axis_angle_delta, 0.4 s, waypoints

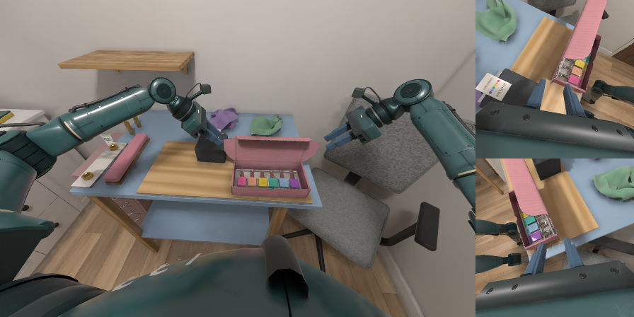R 580 -191 177, 3 61 -79, 100 -5 0, 36. L 527 172 178, 23 -58 -78, -93 -36 0, 36. Base. Camera 109 17 512, 70 15 -70, 20 -98 0

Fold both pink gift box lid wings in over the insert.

right position: 0.4 2.5 -3.5; rotation: -0.09 -0.72 0.69 2.2; gripper: 3.0
left position: 0.4 -2.0 -3.7; rotation: 0.22 -0.94 -0.26 1.8; gripper: 3.0
base: 0.0 0.0 0.0
